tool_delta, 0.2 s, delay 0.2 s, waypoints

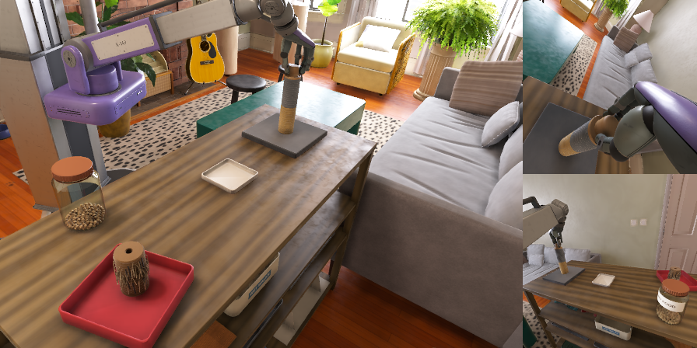R 121 340 1081, 0 100 0, 77 0 64, 26, tips 16 25 122, 21 66 123, 4 67 123, -13 62 119, -27 63 108. Base. Camera 568, 4 56 83, 100 -7 0

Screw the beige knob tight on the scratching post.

R500500503500500500483t504535484i499478493m501489496r500498500l500500500 B500500500
